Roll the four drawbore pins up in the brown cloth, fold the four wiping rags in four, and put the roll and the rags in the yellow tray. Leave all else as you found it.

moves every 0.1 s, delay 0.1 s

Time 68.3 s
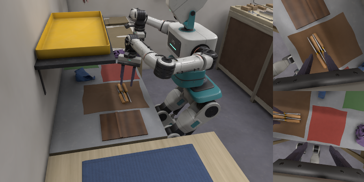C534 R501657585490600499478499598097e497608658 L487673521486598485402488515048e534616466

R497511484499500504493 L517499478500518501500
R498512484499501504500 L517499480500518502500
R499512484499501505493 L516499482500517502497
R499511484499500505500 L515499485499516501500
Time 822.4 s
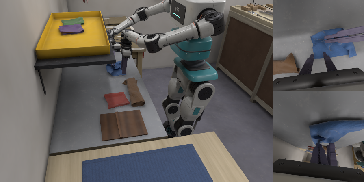C534 R461677589515555418598505521002e512610674 L478685583487599498479499598042e523607520

L500504503500500501500
L501505504
L501505503499500501500
L500505502
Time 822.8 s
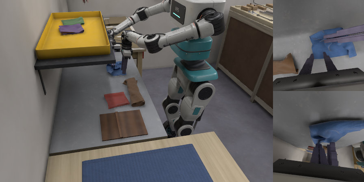C534 R461677589515555418598505521002e512610674 L478686584487599499479499598042e524608521

L499505501500500501500
L499505501
L500504500
L500503500
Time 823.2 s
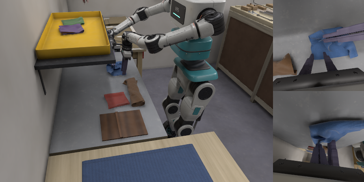C534 R461677589515555418598505521002e512610674 L478688585486599498479499598042e524609522

L500503500
hold
hold
L500503500500500500494
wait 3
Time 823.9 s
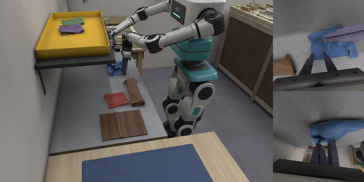C534 R461677589515555418598505521002e512610674 L478689585485599497479499598042e524609522

hold
hold
L500503500501500500495
hold
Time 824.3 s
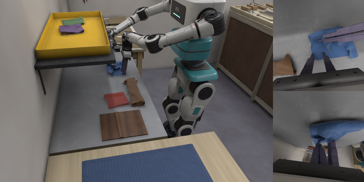C534 R461677589515555418598505521002e512610674 L478689585485599497479499598036e524609522

hold
hold
L501503500500500500494
hold
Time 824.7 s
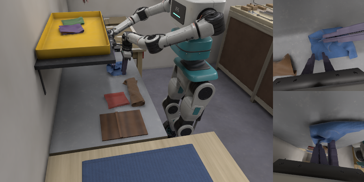C534 R461677589515555418598505521002e512610674 L478689585485599498479499598026e524609522

hold
hold
L500503500500499499495
hold
hold
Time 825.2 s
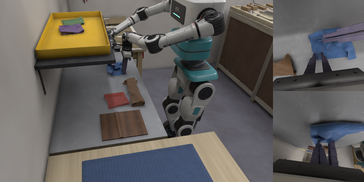C534 R461677589515555418598505521002e512610674 L478689585486599498479499598021e524609522

hold
L501503499501500500494
hold
L501503499500500500500
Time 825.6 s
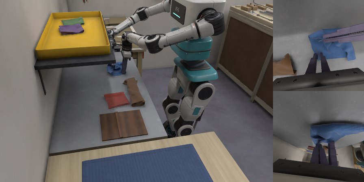C534 R461677589515555418598505521002e512610674 L478689585486599498478499598016e524609522

hold
L500503500500500500496
hold
hold
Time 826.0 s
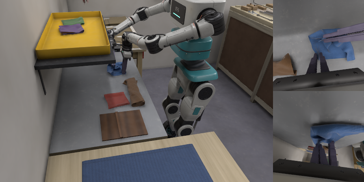C534 R461677589515555418598505521002e512610674 L478689585485599498479499598012e524609522

hold
L501503499
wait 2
L500503500500500500494
L500503500500500500494
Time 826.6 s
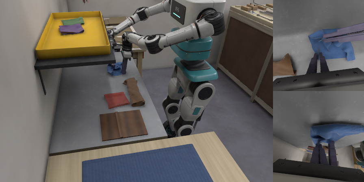C534 R461677589515555418598505521002e512610674 L478689585485599498479499598011e524609522

L501502500500500500494
hold
L500502499
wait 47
R500496503501500500500 L502497497499503500500
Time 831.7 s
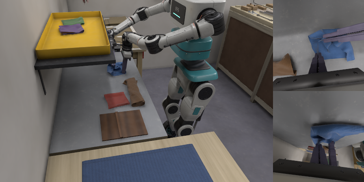C534 R461677589515555418598505521002e512610674 L478689585485599498479498598003e524609521

R500491507502500500500 L504491494499506500500
R500487511503501501500 L505485492499509500500e495490484
R500485514504501502500 L506481491499512500500
R501484515505500501500 L507480491499513501500
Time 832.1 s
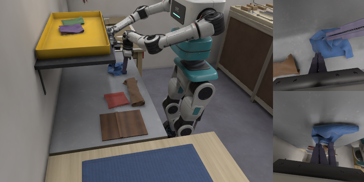C534 R461674592514557419598505521002e513607678 L479685582485599499487499599003e523607517

R502484514505500501500 L508481492499513501500
R503487514505500502500 L507482493499513500500
R504488515506500502500e506484512 L507483494498513500500
R505488515506501501500e506482512 L507484495498513500500
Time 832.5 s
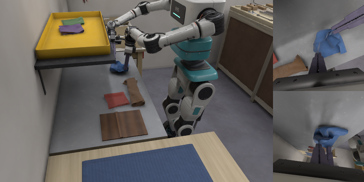C534 R461668597512563423598506521002e516600684 L482678579483599500504501600003e521603509

R505488514507501502500 L507485495499512500500
R506489514507500502500 L508485496499512500500
R508490514507500502500 L508485496498513501500
R508489513506501502500 L508486498498513501500
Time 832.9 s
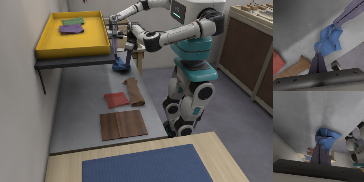C534 R464662604509572431598507521002e519593689 L485670577483598502526503597003e521599504

R509489513506501502500 L508486498499512500500
R509489512507500502500 L508485498499512500500
R510488510507500502500 L508485498499513500500
R510488510507501502500 L507484499499513501500
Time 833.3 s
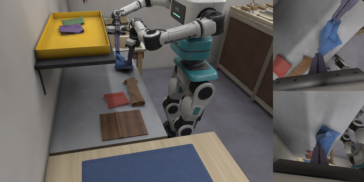C534 R468658610506579439598509520002e524588693 L489663576482598503544505590003e520595501

R511488510507501502500 L508484500499513501500e498487496
R511487510508501502500 L509485500498513500500
R511487510508501502500 L508485499498512500500
R512487510508500502500 L509484499499512500500
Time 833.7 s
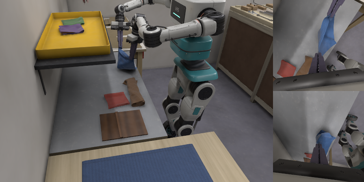C534 R472652614502585448598510520002e528584697 L493656576482598505561507579003e520591499

R513487511508500502500 L510484500499513500500
R514486511508501502500 L510484500498513501500
R514486511508501502500 L510484499498512501500
R514486511508501503500 L511484498498512500500
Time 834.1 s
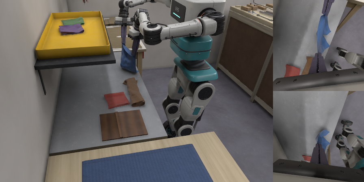C534 R478646618499590457597511520002e533581699 L496649576481598508575509565003e519587497

R515486511509501503500 L511484498498512500500
R516485511509501502500 L512483498498512500500
R517485510508501502500 L513482498497512500500
R519484510508501502500 L513482497497513500500
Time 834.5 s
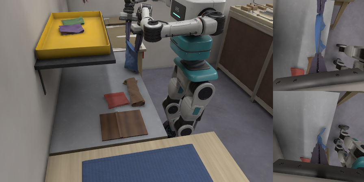C534 R486640622495594467597512520002e537579701 L501641577482598510586511550003e519583496

R521483510508501502500 L514482498498513500500
R521483510508501502500 L515481498498512500500
R522484509508500501500 L515481499498512500500
R518487508506500501500 L512485499498509500500
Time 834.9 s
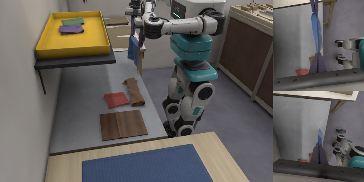C534 R494632625491597477597514520002e541578703 L507633577483598512594513532003e519578495

R513491506504501500500 L509490498498506500500
R507495504503501500500 L505495498
L502499499499501500500
hold
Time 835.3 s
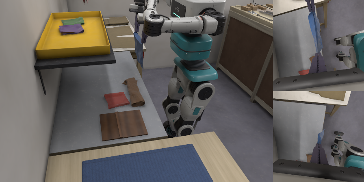C534 R501628627489598483597514520002e542577703 L511628577483598512597514522003e519576495

hold
hold
hold
hold
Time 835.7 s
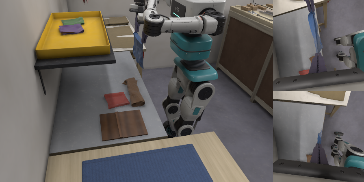C534 R501628627489598484597514520002e542577703 L511628577483598512597514521003e519576495

hold
hold
hold
hold
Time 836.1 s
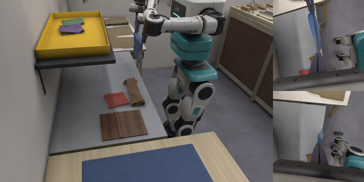C534 R501628627489598484597514520002e542577703 L511628577483598512597514521003e519576495

hold
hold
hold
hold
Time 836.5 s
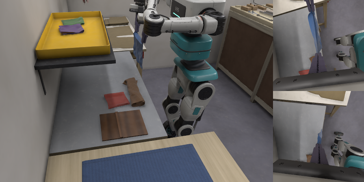C534 R501628627489598484597514520002e542577703 L511628577483598512597514521003e519576495

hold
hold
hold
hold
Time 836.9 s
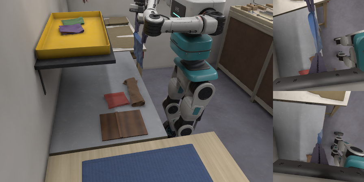C534 R501628627489598484597514520002e542577703 L511628577483598512597514521003e519576495

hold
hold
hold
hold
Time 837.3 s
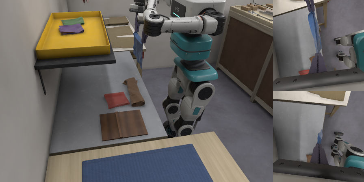C534 R501628627489598484597514520002e542577703 L511628577483598512597514521003e519576495

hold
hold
R503507502 L503507499
R506514502 L506514500
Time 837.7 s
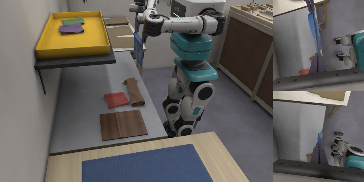C534 R501628627489598484597514520002e542577703 L511628577483598512597514521003e519576495

R506520502 L507520500e499507500
R505524502e505501501 L506524500e500509499
R503524502 L503524499
R500521501500499501500 L500521498
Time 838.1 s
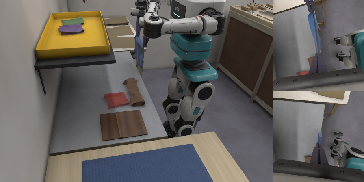C534 R503636627489598484597514520002e545577704 L514636578483598512597514521003e519579495

R493517499500500502500 L493518496499499502500
R486515498500500504500 L487516495498500504500
R479514496500500504500 L479514493498500504500
R474513495500500505500 L474513492499499504500
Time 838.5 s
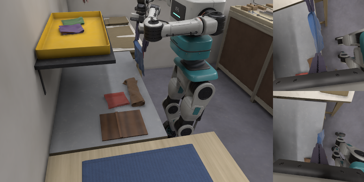C534 R500644626486598483596517521002e545578704 L511644577480597511596517521003e520582494

R471512495500500505500 L472512492499499505500
R471512495499500505500 L471512492498499505500
R474513495499500505500 L474513492498500505500
R476514496500500505500 L476514493499500505500
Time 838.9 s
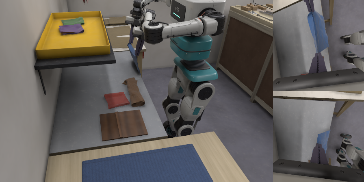C534 R490648624481596482595523521002e538580702 L501648574474596510595523520003e520584492

R477515497500501505500 L477515494499499504500
R477515497499501505500 L478515494499499504500
R478516497499500505500e490502495 L478515494499499505500
R479516497500500505500 L478516493498499505500
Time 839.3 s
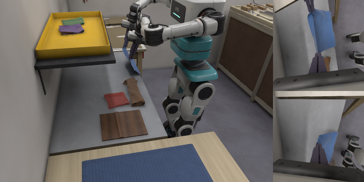C534 R479655621473594480593531520002e534583700 L490655572468594508593530520003e521587492

R478515497500500505500 L478516493498499505500
R478516497499500504500 L479516494499500505500
R479517498499500504500 L479516494499500505500e500503502
R479517497500500505500 L479517494499499504500e500504502
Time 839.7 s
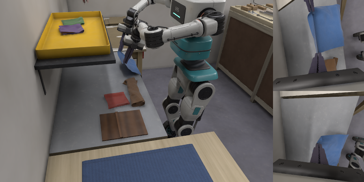C534 R470661619467592478591537520002e529585697 L480661570461592507591537519003e521590492

R479517497500501504500 L479516494499499504500
R479517497500501503500 L479517494499499504500
R480517498500500503500 L479517494499499503500
R480518498500500504500 L480517494499500503500
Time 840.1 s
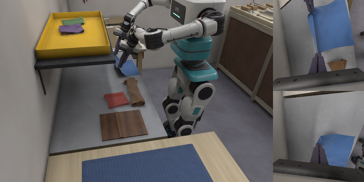C534 R462667618463590477589542519002e525588694 L473667568456590506589542519003e521592493

R480518498500500503500 L480517494499500503500
R481518498500500503500 L480517494499499503500
R481519498 L481518494499499503500
R482519498501501502500 L482518495
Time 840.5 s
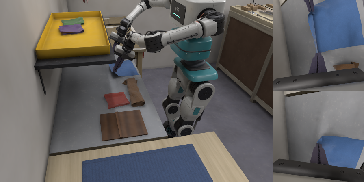C534 R452675615458588476587546519002e521592690 L463675566453588505587546519003e522596495

R485515499 L486514496
R490511500500500501500 L490510496500500501500
R495506501500500501500 L495506497
L498503497499499501500
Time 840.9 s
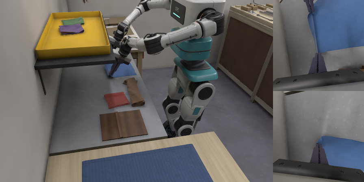C534 R446681614457587476586548518002e517595687 L457681565451587505586547518003e522600497

L499501498
hold
hold
R498502502 L499503498
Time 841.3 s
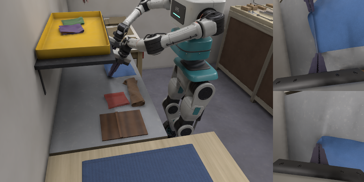C534 R446681614456587476586549518002e517596686 L456682564450587504586548518003e522600498

R496503502501500501500 L498504498
R494504501500500502500 L497506499
R493505501500500502500 L497508499500500501500
R492505501500500502500 L496509498
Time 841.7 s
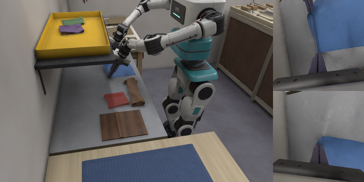C534 R444682614455586476585550518002e517596686 L455683564450587504586548518003e522601498

R492505500500501502500 L496508497499499501500
R493504500500501502500 L497506498
R495503501 L498505499
hold
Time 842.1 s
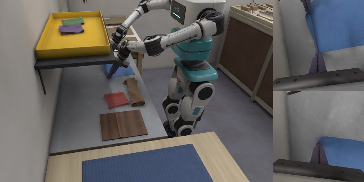C534 R441684613452584475583552518002e516598685 L454686564449586504585550518003e522603499

hold
L500501498
hold
L500501499500500500505
hold
R499502502501500501500 L500501498500499500508
hold
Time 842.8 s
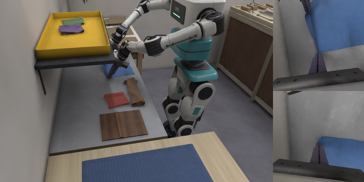C534 R440684613452584475583553518002e516598685 L454686564449586504585550518003e523603500

R498501502 L499500498500499500512
R497501502 L499499499
R497501501500500501500 L500499499499500500510
R497501500 L500498501
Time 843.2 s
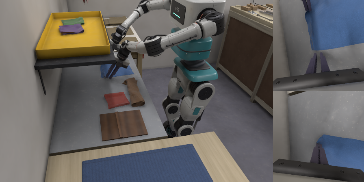C534 R439684614451584476583553518002e516598684 L453686564449586504585550519018e523603499

R497501501 L500498501500500499500
R496501501500500501500 L501497500
R495501502499500502500 L501496499500500499504
R494502502 L502495499500500498500e498493500
